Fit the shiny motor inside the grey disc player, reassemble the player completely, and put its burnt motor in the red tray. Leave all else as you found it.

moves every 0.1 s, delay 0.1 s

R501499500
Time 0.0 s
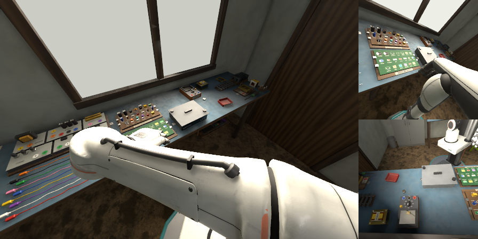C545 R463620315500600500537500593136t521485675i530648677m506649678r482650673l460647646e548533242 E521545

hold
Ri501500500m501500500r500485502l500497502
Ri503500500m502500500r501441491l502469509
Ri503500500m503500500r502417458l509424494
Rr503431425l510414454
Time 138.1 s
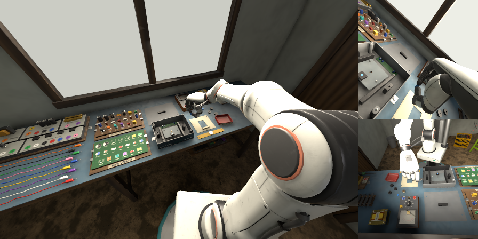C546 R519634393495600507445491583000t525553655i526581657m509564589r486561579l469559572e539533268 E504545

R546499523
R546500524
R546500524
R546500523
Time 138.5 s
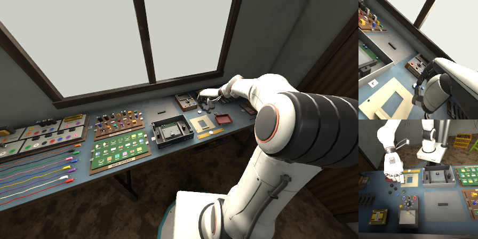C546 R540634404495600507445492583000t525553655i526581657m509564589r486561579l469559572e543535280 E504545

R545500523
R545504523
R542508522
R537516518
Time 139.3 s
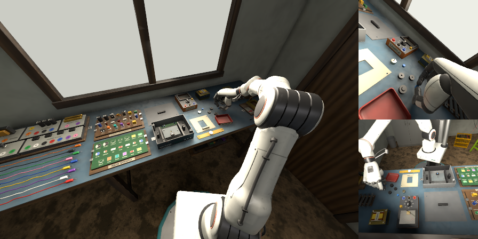C546 R570645420495600506445492583000t525553655i526581657m509564589r486561579l469559572e558548302 E504545

R501514500
R500507499
hold
hold
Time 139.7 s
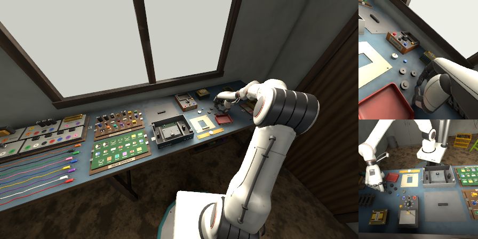C546 R571651421495600507445492583000t525553655i526581657m509564589r486561579l469559572e559550304 E504545

hold
R499499499
R499500499
R499502499
R499503499
R500502499t505527484i505475485
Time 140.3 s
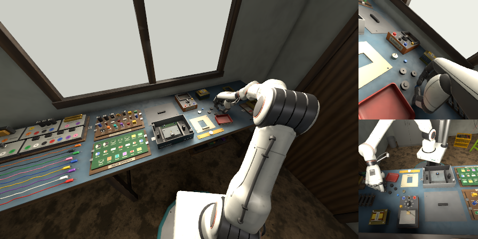C546 R571651421495600507445492583000t525553655i526581657m509564589r486561579l469559572e559549304 E504545

R500501499
R500501499
R500502499
R500499499
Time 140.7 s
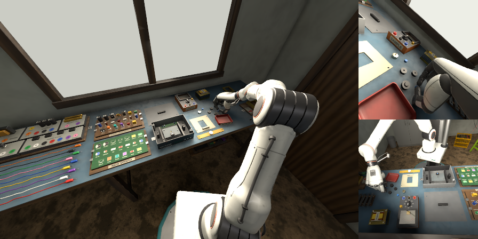C546 R571652421495600507445491583000t524553655i526580657m509564589r486561579l469559572e559550305 E504545

hold
hold
hold
hold
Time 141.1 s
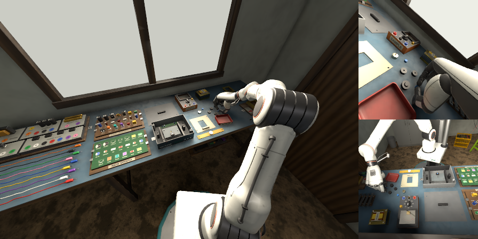C546 R571652421495600507445492583000t524553655i526580657m509564589r486561579l469559572e559550305 E504545

hold
Rt503516491i503486492
R500498499t500502499i500498499
Rt500499500i500501500
Rt500498500i500502500
Rt500497500i500503500
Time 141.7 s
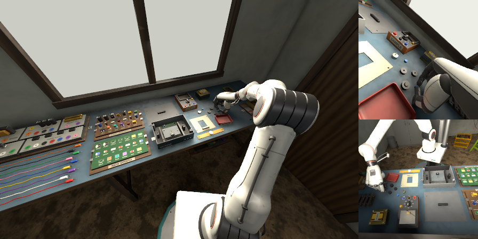C546 R571651421495600507445492583000t524553655i526581657m509564589r486561579l469559572e559549304 E504545

R500498500t500495500i499505500m500499504r500499502l500499502
R500492500t500495500i499505500m500499508r501495505l501496504
R500485499m500499508r500497508l500499506
R500478499m500500509r500499505l501499504
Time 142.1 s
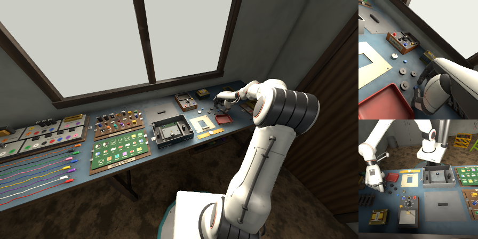C546 R571649421496600507445492583006t524548655i525586657m509563595r486557583l469557575e559549304 E504545

R500474499i500500499m500502505r500500504l500501505
R500473499i500499499m500500503r500500503l501498506
R499478499m500500503r500500503
R499487499r500500503l501499504
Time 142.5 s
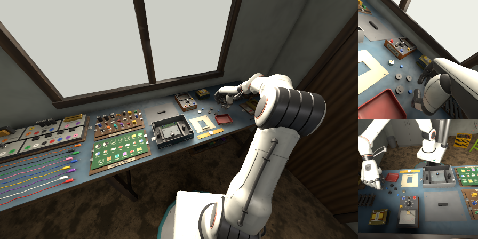C546 R571639421496600507445491583007t524546655i525587657m509563601r486557589l469556582e558547301 E504545

Rr500500503
Rm499499502r500500503
hold
hold
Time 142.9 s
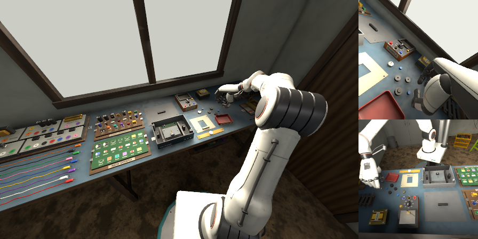C546 R571637421496600507445492583007t524546655i525587657m509562604r486557593l470555585e557547301 E504545

Rt500496505i499506507m500500506
Rt500479517i498524519m499505529
Rt500458522i501545521m498535560
Rt501451515i508547512m499568564
Rt499462503i506532501m501578539
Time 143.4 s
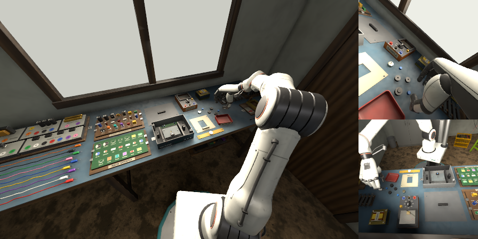C546 R571637421496600507445492583045t524525673i523614677m507568639r486557593l470555585e557547301 E504545

Rt497481498i507514498
Rt497491497i504506498m502524499
hold
hold
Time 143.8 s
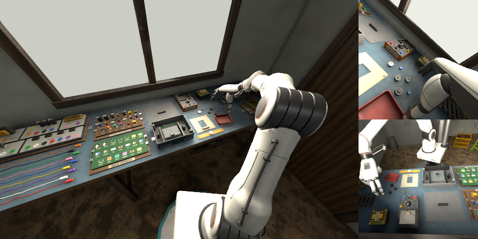C546 R571637421496600507445492583136t522487676i532646678m508646678r486557593l470555585e557547301 E504545

Rt500499500m500501500
hold
R499496499t500511501i500492501m500494500
R497489498t500517501i500486501m500489500
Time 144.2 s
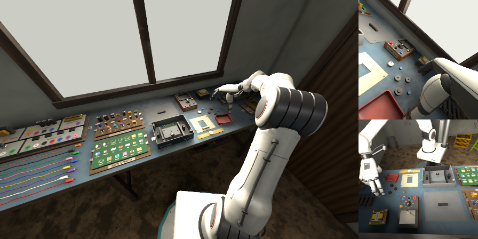C546 R571637421496600507445492583136t521484675i534649677m509649678r486557593l470555585e557547301 E504545

R492483495500501500500t500515501i500486501m500487500
R484482489t500513500i500488500m500487500
R475484483500501500500t500513500i500488500m500487500
R465487477500502500500t500514500i500489500m500488500
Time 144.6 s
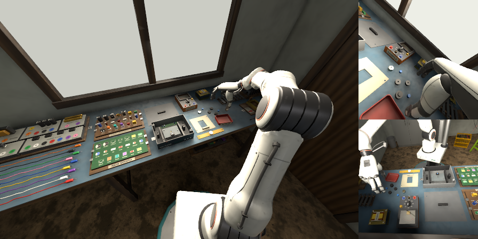C546 R567631419495600507446492584110t522503677i533632678m509635678r486557593l470555585e555544297 E504545

R459491474499503500500t500506500i500488500m500488500
R458496473499503500500t500504500i500495500m500490500
R458498473499503500500t500503500i500495500m500495500
R457499473499503500500t500501500i500499500m500499500
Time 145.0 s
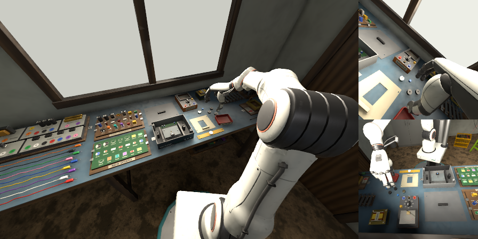C546 R551628408496600507450492586083t522514676i533618678m509619678r486557593l470555585e546537283 E504545

R457499473499503500500t500512500i500493500m500495500r500500498l500500498
R457499472499503500500t500502500i500499500m500499500r500500501l500500499
R458498472499502500500t500499500m500499500
R457499472499502500500l501500501
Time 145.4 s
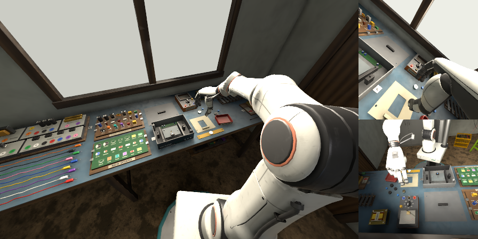C546 R532628396497600506455493589070t522522677i533613678m509615678r486557592l470556584e540533268 E504545

R457499472499503501500
R457499472499503501500
R458499473499503501500
R457500473499503501500
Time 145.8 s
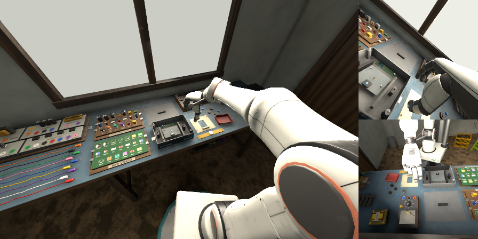C546 R513628384498600506459494591077t521517677i533615678m509616678r486557594l470555585e538532255 E504545

R458502474499502501500
R462506476499502501500
R469511479498502501500
R476515484
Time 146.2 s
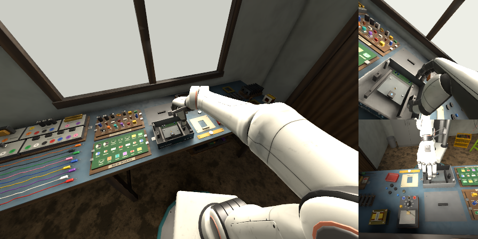C546 R495629373499600505462494593077t522517677i533615678m509616678r486557594l470555585e541533247 E504545

R485517490499501501500
R493516495
R498512498
hold
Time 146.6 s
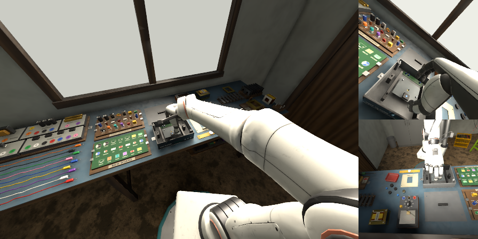C546 R488636368499600504464496593077t522517677i533615678m509616678r486557594l470555585e541533249 E504545

R501501500
hold
hold
hold
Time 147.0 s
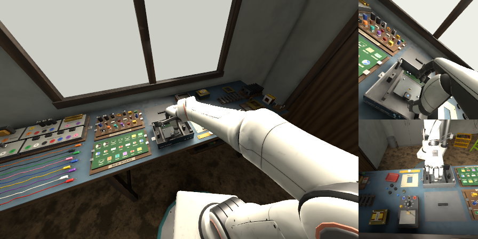C546 R488638368498600504464496593077t522517677i533615678m509616678r486557594l470555585e541533249 E504545

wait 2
R501500500
R501500501
hold
R501499500
hold
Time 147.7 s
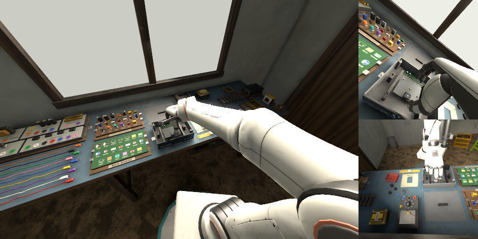C546 R488638368498600504464496593077t522517677i533615678m509616678r486557594l470555585e541533250 E504545

hold
R496502498
R491505496
R491509495500501500500
R495511497
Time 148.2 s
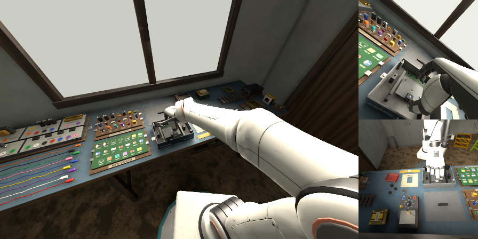C546 R485640367498600504464496593077t522517677i533615678m509616678r486557594l470555585e541533250 E504545

R499511499
R500510499
R500507499
R501505500
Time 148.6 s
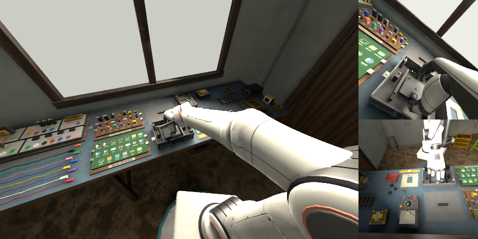C546 R484645367498600504465496594077t522517677i533615678m509616678r486557594l470555585e540532253 E504545

R501503500
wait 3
Rm500502501
hold
hold
Rt500505500i500496500m500496500
Ri500495500m500494500
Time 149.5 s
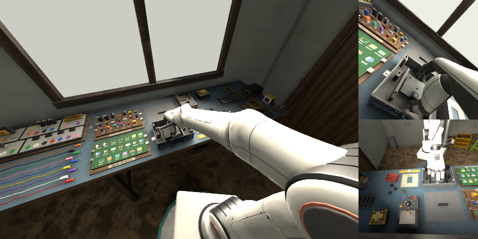C546 R484646367498600504465495593077t522517677i533615678m509616678r486557594l470555585e540532253 E504545

Rt500505500i500495500
Rt500501500i501500500m500499499
Rt500507500i500498500m500498499r500500497l500500498
Rt500513498i500495499m500495498r500500496l500500496
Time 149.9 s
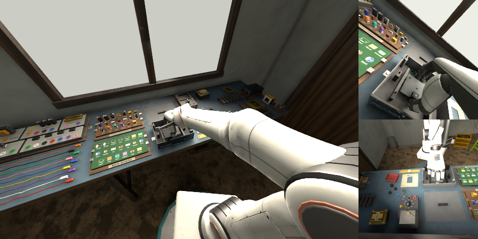C546 R484646367498600504465495593070t522520677i534612678m509612678r486557594l470555585e540532253 E504545

Rt501515498i499493499m500493498r500500496l501500496
Rt501516498i499492499m500491498r500500496l501501496
Rr500500496l501501496
Rm500492499r500500496
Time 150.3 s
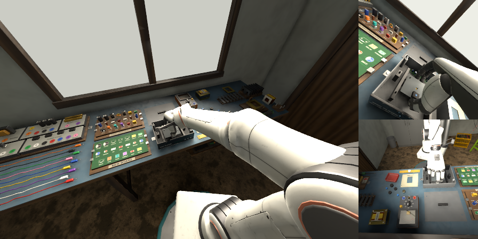C546 R484646367498600504465496593067t521522676i533611678m509611677r486557589l470556579e540532254 E504545

Rr499501496l500501497
R501498500r499501496l500501497
R501495500
R500492500r500501496l500501497
